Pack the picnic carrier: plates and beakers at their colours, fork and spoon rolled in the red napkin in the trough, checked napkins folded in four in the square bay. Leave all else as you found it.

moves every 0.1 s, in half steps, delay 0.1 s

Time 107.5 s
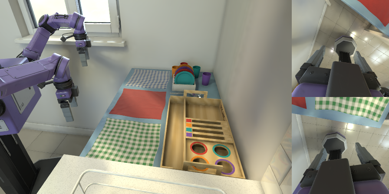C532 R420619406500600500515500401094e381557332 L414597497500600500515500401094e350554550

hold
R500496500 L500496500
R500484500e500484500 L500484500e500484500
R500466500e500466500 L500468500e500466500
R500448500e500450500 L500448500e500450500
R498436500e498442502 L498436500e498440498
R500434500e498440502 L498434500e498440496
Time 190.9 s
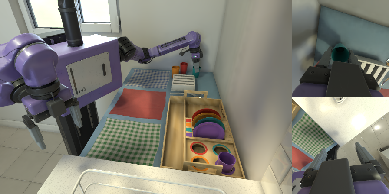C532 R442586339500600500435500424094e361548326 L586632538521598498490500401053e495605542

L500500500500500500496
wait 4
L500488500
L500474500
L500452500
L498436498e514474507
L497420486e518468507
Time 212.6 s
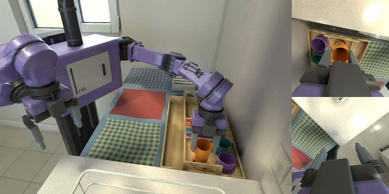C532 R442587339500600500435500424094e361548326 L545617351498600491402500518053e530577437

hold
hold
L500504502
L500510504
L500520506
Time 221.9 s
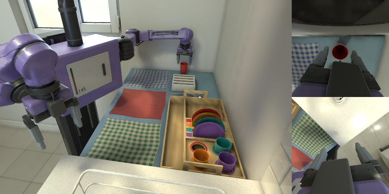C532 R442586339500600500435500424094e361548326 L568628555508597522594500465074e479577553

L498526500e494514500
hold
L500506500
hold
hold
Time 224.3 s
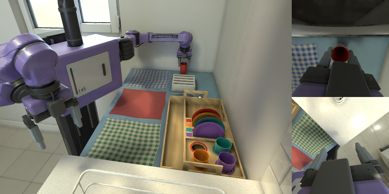C532 R442586339500600500435500424094e361548326 L567632555508597522594500465052e479579552

L500454500
L500438498
L497422488
L495412476e506472502
Re502500500 L492402460e506466500
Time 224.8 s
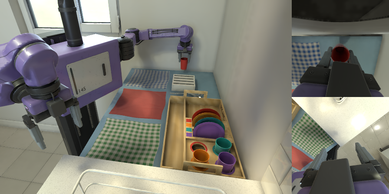C532 R442586339500600500435500424094e361548326 L567619554509597522594499465052e479574553

L491400447500502500500e508464498
L493410434500510500500
L496430422500518500500
L498454410500530502500
L503474404500538500500
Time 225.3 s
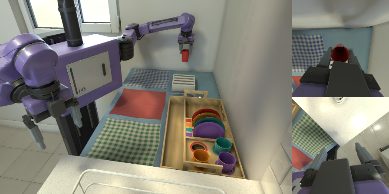C532 R442586339500600500435500424094e361548326 L566602540511597522590499457052e482568552

L505486400500542500500
L505492398500544500500
L505492396500544500500
L505492396500544500500
L505492396500544500500e545510490
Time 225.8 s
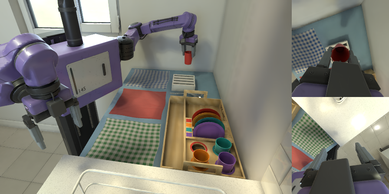C532 R442586339500600500435500424094e361548326 L567600522516597518575500434052e486567551

L505492398500544500500
L503492398498544502500
L503492398498546502500
L503492396498544500500
L503492396500546500500
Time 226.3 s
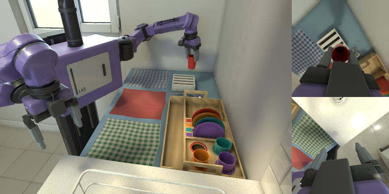C532 R442586339500600500435500424094e361548326 L568598501520597512551500414052e496569549

L505492396500544500500
L505492396500544500500
L505492396498544500500
L503492398498544500500
L503490398498546500500
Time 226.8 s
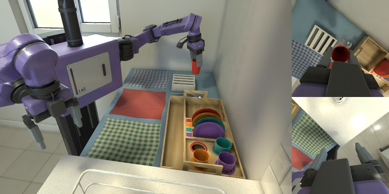C532 R442586339500600500435500424094e361548326 L569597479523597505521500402052e509570543

L501492398500544500500
L501492396500544498500
L497494396500544498500
L495494396498544500500
L493494398498546500500
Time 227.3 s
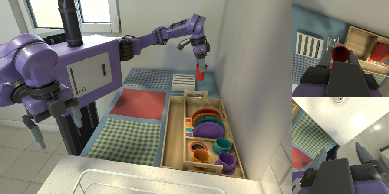C532 R442586339500600500435500424094e361548326 L569595458524597498490500400052e523571533

L491494403498546500500
L488494409500544500500
L486496413500544500500
L484498415500544500500
L482498417498544498500
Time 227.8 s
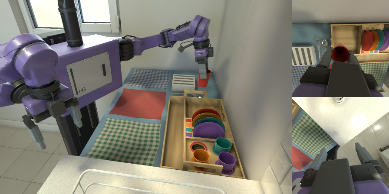C532 R442586339500600500435500424094e361548326 L567594439521597490459500409052e533571521

L480498419498544498500
L478500419498544500500
L476500417500544500500e529510439
L476500417500544500500e527512435
L476500417500544500500e525514433
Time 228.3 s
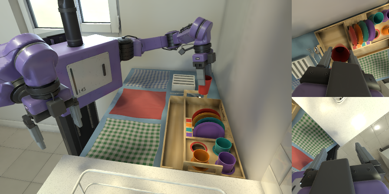C532 R442586339500600500435500424094e361548326 L563594420517597484431500428052e540572506

L476500419498544500500e521512433
L476500419498546500500
L474498419498546500500
L476498419500544500500
L476500419500544500500e510510424
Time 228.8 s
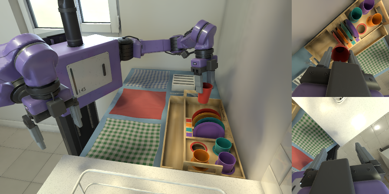C532 R442586339500600500435500424094e361548326 L558594405511597479413499451052e544574495

L476500419500544500500e508512422
Re500504500 L474500419498544500500e504514422
L474500419498544498500e500510422
L474498419498544498500e496512422
L476500421498544498500
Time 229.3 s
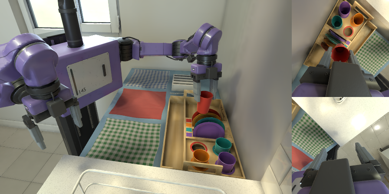C532 R442586339500600500435500424094e361549326 L554594388504597477402499480052e545575479

L476500421500544500500
L476502423500544500500
L478508427498540500500e483508427
L481520437498534500500e483518439
L488538457498522500500e486534461
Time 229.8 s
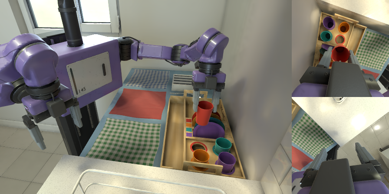C532 R442587339500600500435500424094e361548326 L549595373497597477401499511052e543576463

L495556478
L500568492
L502572498
L502572500e495546512
L502570498e494544508
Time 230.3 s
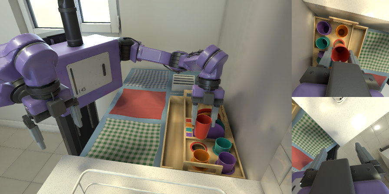C532 R442586339500600500435500424094e361548326 L548607368495597476402499518052e541584458

L502562498e494538506
L502548498e496526506
L502530500e498516504
hold
hold
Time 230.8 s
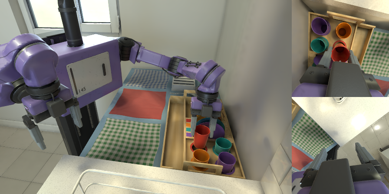C532 R442587339500600500435500424094e361548326 L548618368495597476402499518052e540591460

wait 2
L498506500
L500512500
L500522502
L500528502
L500534502
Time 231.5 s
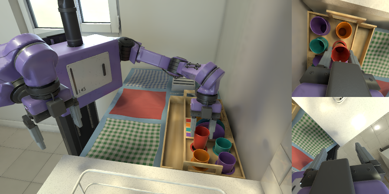C532 R442586339500600500435500424094e361548326 L548619368495597476402499518052e540592460

L500534500e494522504
L500534500e494522502
L500534500e494522502
L500530500
L500522500
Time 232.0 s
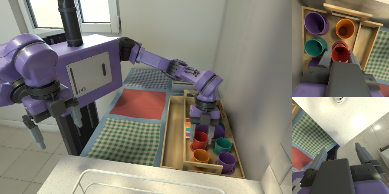C532 R442587339500600500435500424094e361548326 L548627368495597477402499518052e539596461

L498514500
hold
hold
hold
L500500500500500500510
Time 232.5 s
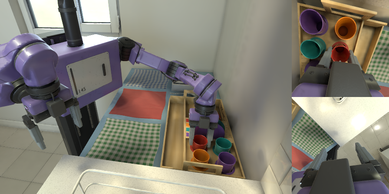C532 R442586339500600500435500424094e361548326 L548630368495597476402499518052e539597462

hold
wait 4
R500496500 L500496500
R500484500e500482500 L500484500e500486500
R500468500e500466500 L500466500e500468500
R500450500e500448502 L500448500e500452500
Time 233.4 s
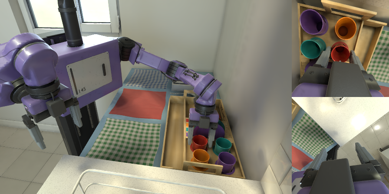C532 R442586339500600500435500424094e361548326 L548629368495597476402499518062e539597461

R500438502e500442502 L500438502e502442500
R500436502e500440502 L500436502e502440500
R500438500e500442502 L500438502e502440500
R500444500e500446500 L500444500e500446500
R500446500e500448500 L500446500e500448500
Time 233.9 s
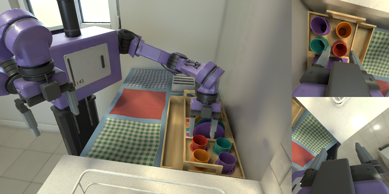C532 R442574339500600500435500424094e361537327 L548617368495597476402500518062e539586461

R500450500e500450500 L500450500e500450500
R500452500e500452500 L500452500e500452500
R500456500e498454500 L500456500e498454500
R500466500e498460498 L500466500e496460502
hold
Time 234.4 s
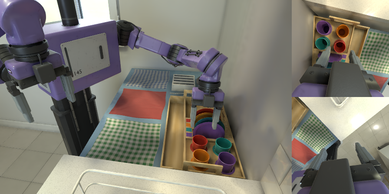C532 R442564339500600500435500424094e361526327 L548607368495597476402499518062e539575461

hold
hold
hold
B500500502
B500500511
